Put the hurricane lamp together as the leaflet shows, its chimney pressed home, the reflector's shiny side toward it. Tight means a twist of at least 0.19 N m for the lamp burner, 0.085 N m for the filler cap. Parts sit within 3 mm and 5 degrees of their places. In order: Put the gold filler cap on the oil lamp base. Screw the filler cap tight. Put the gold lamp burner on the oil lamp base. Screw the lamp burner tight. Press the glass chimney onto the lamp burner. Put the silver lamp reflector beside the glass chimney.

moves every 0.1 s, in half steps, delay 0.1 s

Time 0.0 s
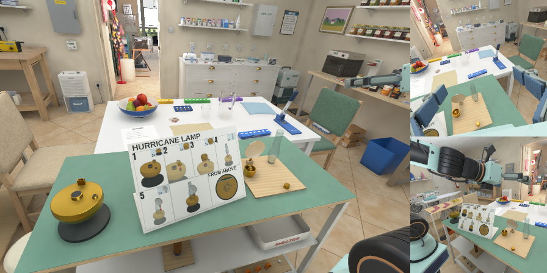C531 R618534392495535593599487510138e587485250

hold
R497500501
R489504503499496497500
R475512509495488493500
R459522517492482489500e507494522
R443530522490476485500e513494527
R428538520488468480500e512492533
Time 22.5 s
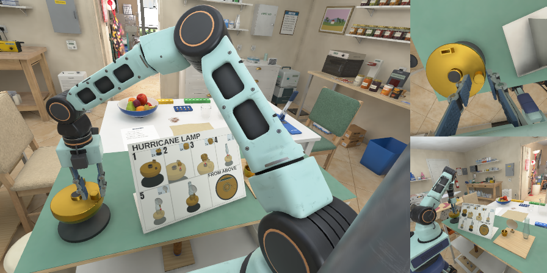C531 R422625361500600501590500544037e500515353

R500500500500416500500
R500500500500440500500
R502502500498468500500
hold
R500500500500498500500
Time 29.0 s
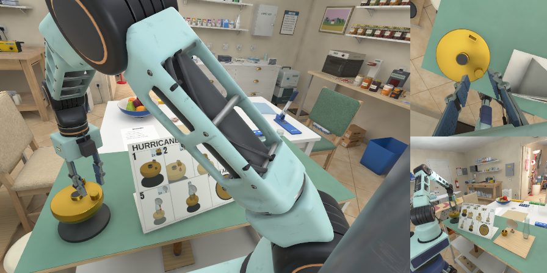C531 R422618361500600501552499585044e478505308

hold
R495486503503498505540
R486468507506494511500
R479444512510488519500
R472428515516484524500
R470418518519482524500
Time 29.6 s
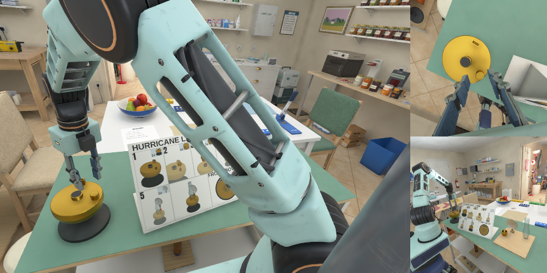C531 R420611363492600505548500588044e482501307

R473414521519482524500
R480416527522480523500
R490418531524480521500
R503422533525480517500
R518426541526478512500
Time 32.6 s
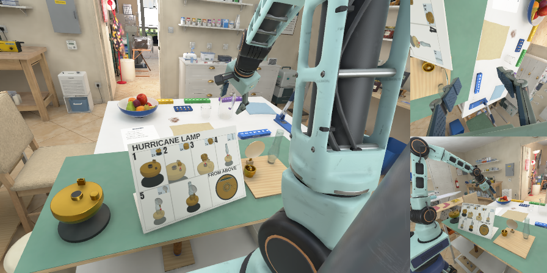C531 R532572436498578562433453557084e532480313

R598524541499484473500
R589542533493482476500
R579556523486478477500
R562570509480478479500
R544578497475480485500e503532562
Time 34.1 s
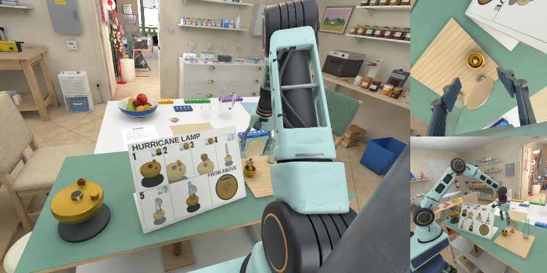C531 R562627434501600508402499519084e539508360

R497520493491496502500
hold
R500498500
hold
hold
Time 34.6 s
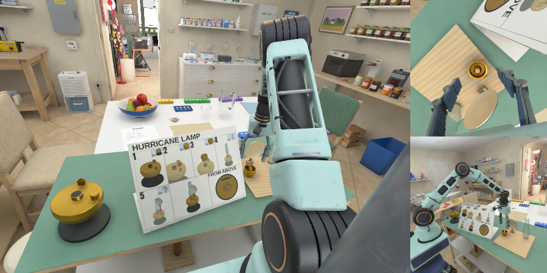C531 R562632432499600500401499514084e540512364

hold
R502518500500502498500
R504536501
R504556501
R504564501
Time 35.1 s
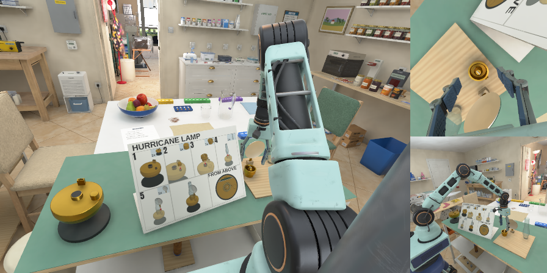C531 R562638432500600500401500515084e540514365

R500556500
R498538502
R500518500
hold
R500500500
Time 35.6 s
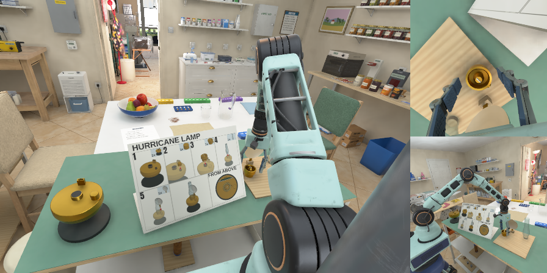C531 R563648432500600500401500515084e541521370

hold
R500500500500500500460
R500500500500500500460
R500500500500500500460
R500500500500500500460
R500500500500500500460
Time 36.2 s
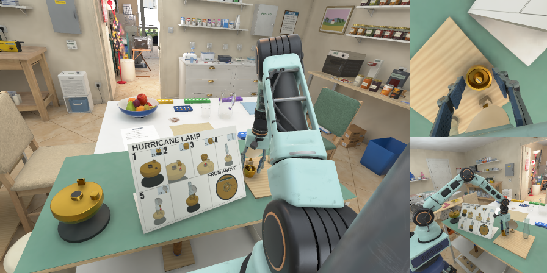C531 R563648432500600500401500515054e541521370

R500500500500500500490
R500500500500500500490
R500500500500500500490
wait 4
R500482500
R500462498
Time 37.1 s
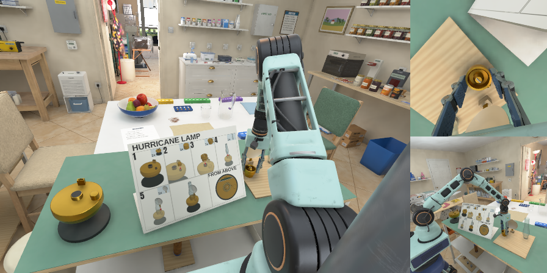C531 R563647432500600500401500515054e541520369

R499434494504494499500
R499414487506490499500
R496400479509486498500
R495396474511482496500
R495396474513482497500
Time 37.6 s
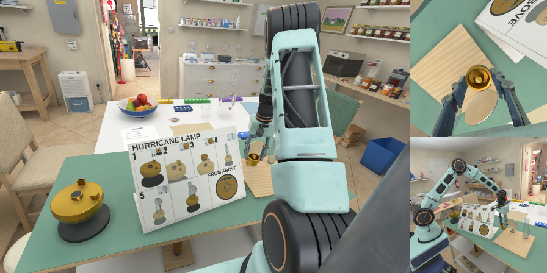C531 R562624428502600508400501505054e540503355

R497394477511482496500
R495396474511482496500
R491398474511480496500
R486398470509480494500
R476402468509480494500
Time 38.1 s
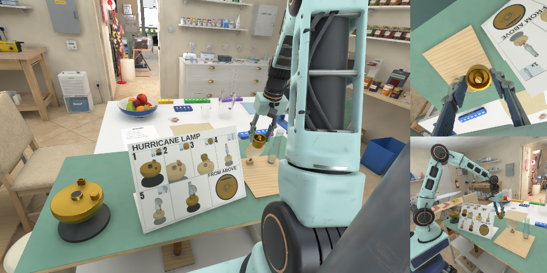C531 R560596421503598520401506487054e540486331

R461410463507478495500
R447418458505476495500
R434432456501476494500
R422446453499476496500
R414462453496478497500
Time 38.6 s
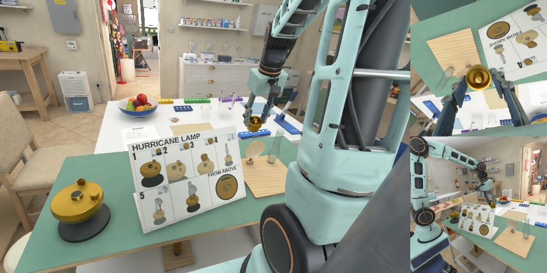C531 R547577411503597526406512469054e540480312

R407474454494480499500
R403488453492480498500
R401496455492480498500
R401500455492480500500
R399500455492482500500
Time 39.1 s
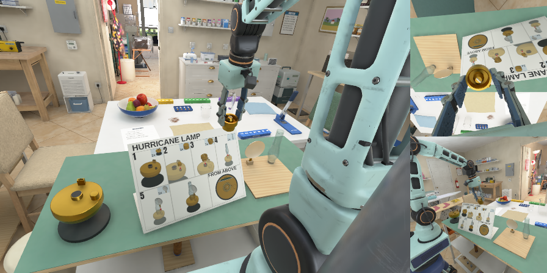C531 R522572398501598521414512451054e539478302

R401500455492482500500
R401500455492480500500
R401500457491480502500
R401502457491482502500
R400504459493482503500
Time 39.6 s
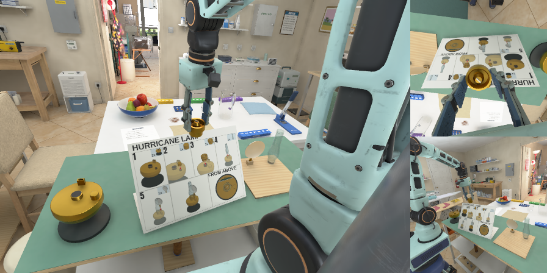C531 R492572384498599513425507434054e536478302

R398508458494480501500
R400512461494480501500
R399518465494480501500
R399524467496480501500
R400528469496480501500
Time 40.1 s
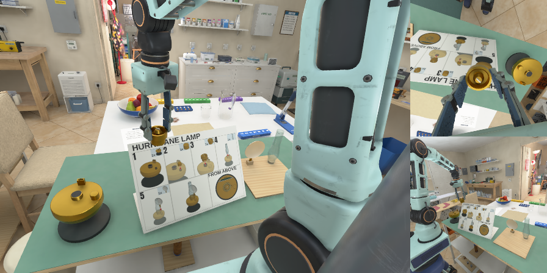C531 R468575375497600508437504422054e529480308

R402534471496480501500
R403538476496480499500
R402542480498480500500e436528534
R406546482498482500500
R407550485498482500500
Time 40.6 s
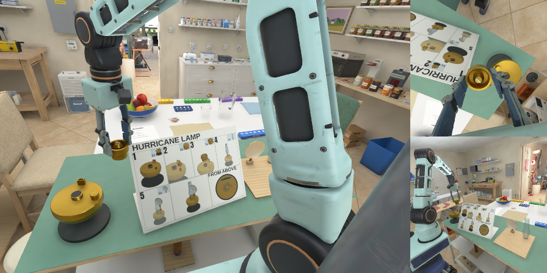C531 R441585368497600504453502412054e514486318

R409552487498482500500
R407554487498480500500
R409556487500480500500
R409554487500482500500
R415550488500484500500
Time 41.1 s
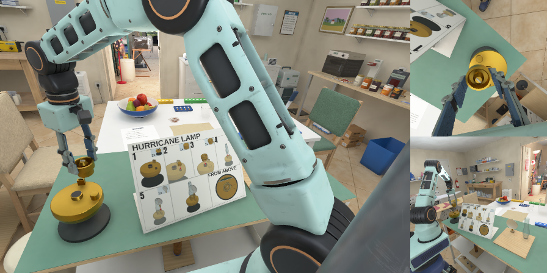C531 R416600364499600501469501405054e494499327

R434538492500486500500
R456526495500490502500
R480510498
hold
hold
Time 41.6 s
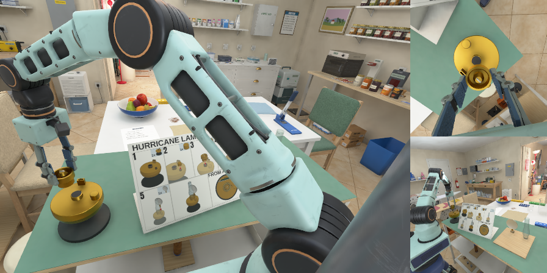C531 R403608362499600501477500403054e482511330

hold
hold
R510510500
R519522498498500498500
R526536495
R526546495
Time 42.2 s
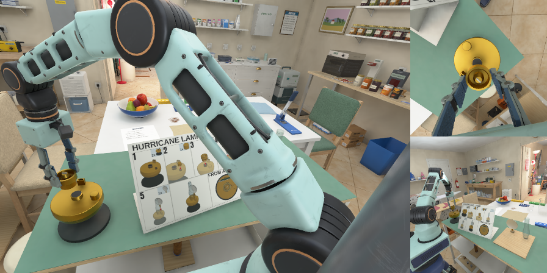C531 R405610361499600500477500403054e483511331

R517542497
R506532499
R500520500
R500514500
hold
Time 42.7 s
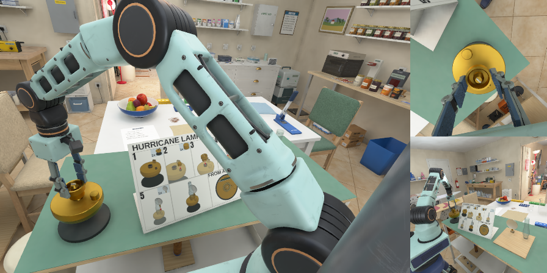C531 R409620361500600500477500403054e483511332

hold
R500504500500522498500
R500504500500548498500
R500504500500576500500
R500504500502596500500
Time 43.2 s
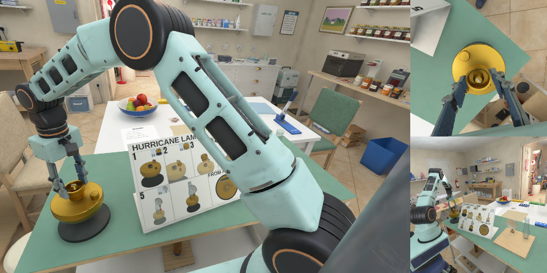C531 R409620361500600500455500411054e481511329

R500504500502606500500
R500502500502608500500
R500502500500610498500
R500502500500610498500
R500502500502608498500
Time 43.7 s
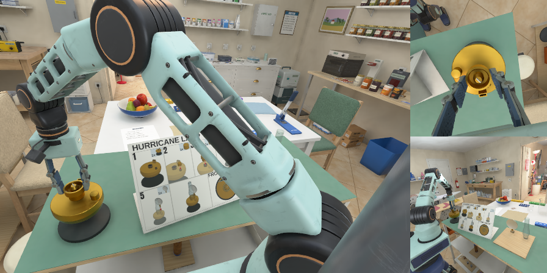C531 R409620361500600500401500488054e478511323

R500502500502608498500
R500502500502608498500
R500502500502606498500
R500502500502606498500
R500502500500606500500
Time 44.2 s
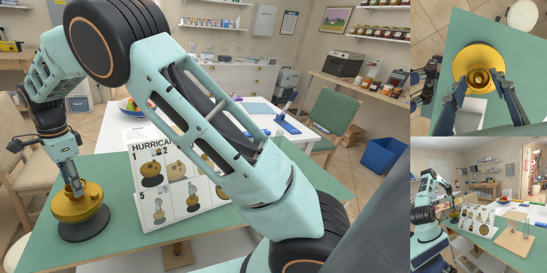C531 R409620361501600500430501571054e474512317

R500502500502608500500
R500502500502604500500
R500500500502584500500
R500500500502562500500
R500500500502534498500
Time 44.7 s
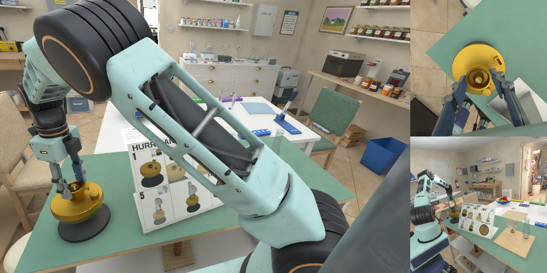C531 R409620361501600499515501599054e471514311

hold
hold
R500500500502500500526
hold
hold
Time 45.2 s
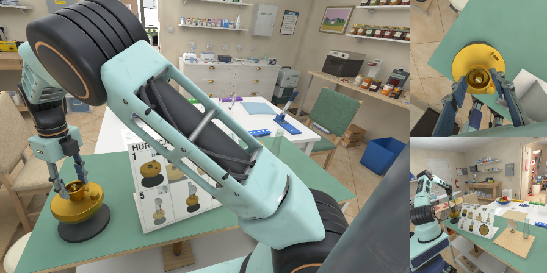C531 R409620361501600499530500595059e470515310

hold
hold
hold
R500500500500496500500
R500500500498478500500
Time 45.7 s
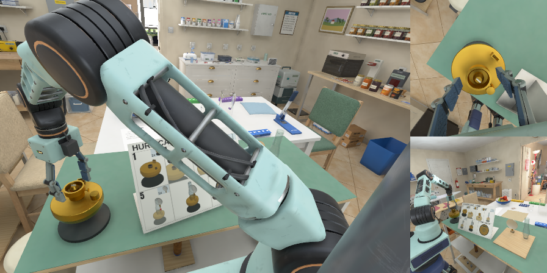C531 R409620361501600500529500596080e470515310

R500500500498454500500
R500500502500426500500
R500500500500406500500
R500498500498398500500
R500500500498396500500
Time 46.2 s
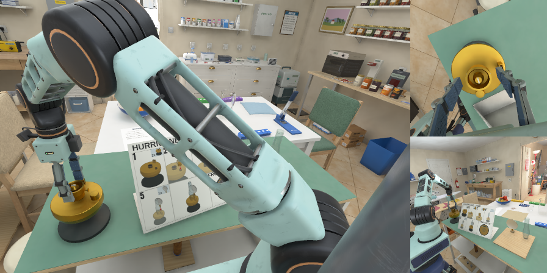C531 R409620361501600500469500595080e472513313

R500500500498394500500
R500500500498394500500
R500498502498394502500
R500500500498394502500
R500500500500396500500
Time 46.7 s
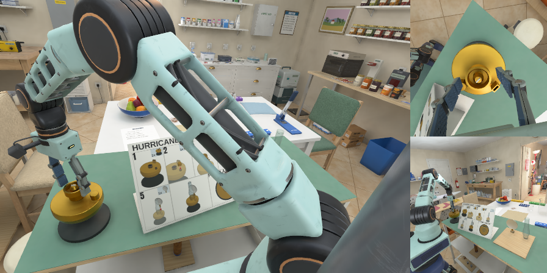C531 R409620361501600500401501516080e477511322

R500500500500396500500
R500500500498396500500
R502500500498394500500
R500502500498394500500
R500502500498396500500
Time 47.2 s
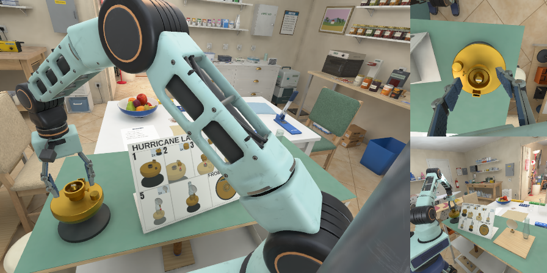C531 R409620361500600500426500433080e480511327

R500500500498396500500
R500500500500394500500
R500500500500394500500
R500500500498394500500
R500500500498396500500
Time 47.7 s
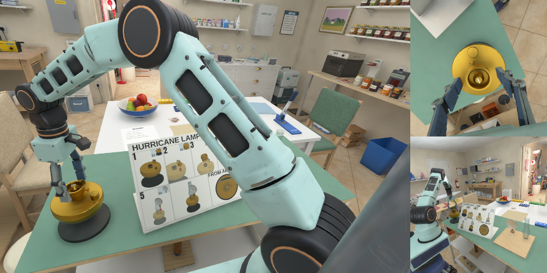C531 R409620361500600500515500401080e483512334

R500500500498398500500
R500500500498416500500
R500500500500440500500
R500500500500468500500
hold
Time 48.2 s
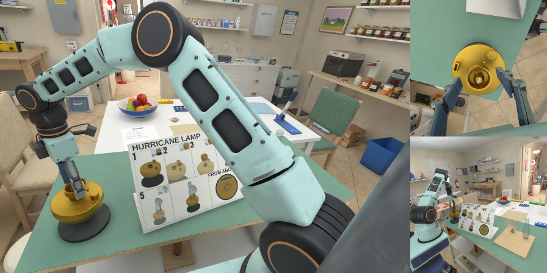C531 R409620361501600500579499438080e486514340

hold
hold
R500500498500502502460
R500500500500500502460
R500500500500500500460
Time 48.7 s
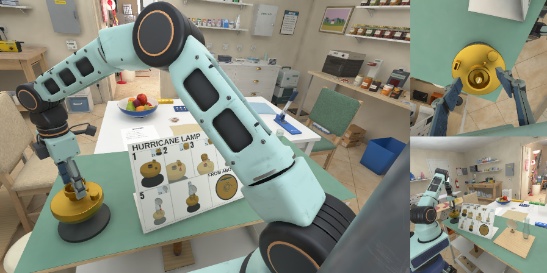C531 R409620361500600499580500440070e487514340

R500500500500500498460
R500500498500500500460
R500500500500500500490
R500500500500504500490
R500500500500522500490
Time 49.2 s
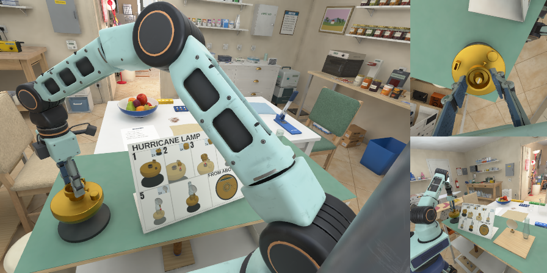C531 R409620361500600500579499439054e486514340

R500500500500546500500
R500500500500574500500
R498500500502594500500
R498500500502602500500
R498500500502606500500
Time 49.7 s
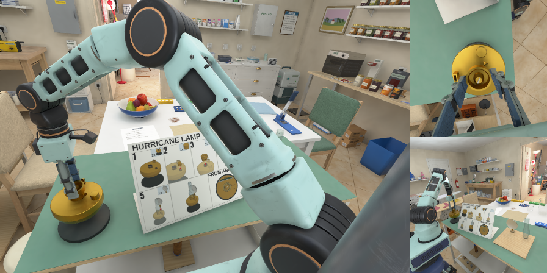C531 R409620361500600499530499405054e485513337

R498500500502606500500
R498500502502606500500
R500500502502606498500
R500500502502606498500
R500500502504606499500
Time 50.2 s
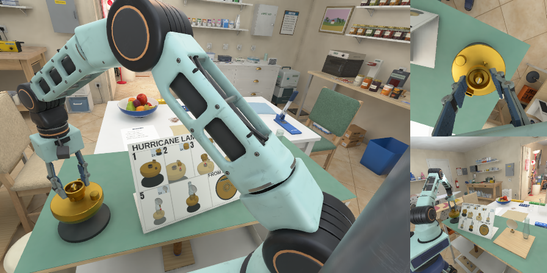C531 R409620361500600499429499430054e481512329

R500500502504606499500
R500500502504604499500
R500500502502604498500
R500500502502606498500
R500500502502606498500
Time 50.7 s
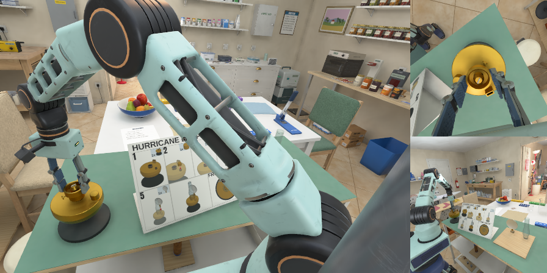C531 R409620361500600500402500520054e477511322

R500500502502606498500
R500500502502606498500
R500500500500606498500
R502500500500606498500
R502500500500606498500
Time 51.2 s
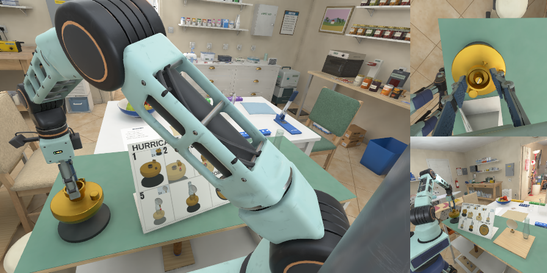C531 R409620361500600500463500593054e473513315

R502500500500604498500
R500500500500584498500
R500500500500560498500
R500498500502532500500
R500498498502512500500
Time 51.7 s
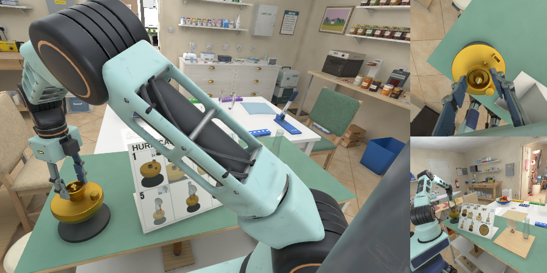C531 R409620361501600499528500596054e470515311

hold
hold
R500498500500498500526
hold
hold
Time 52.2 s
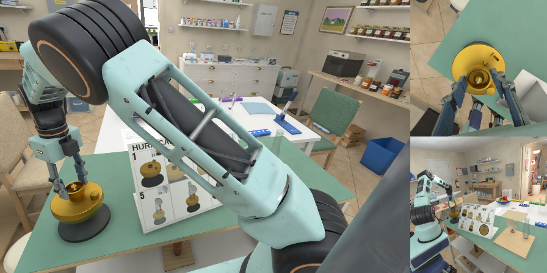C531 R409620361501600499530501596060e470515311

hold
R502502500
hold
R500500500500498500500
R500500500500478500500e498502498
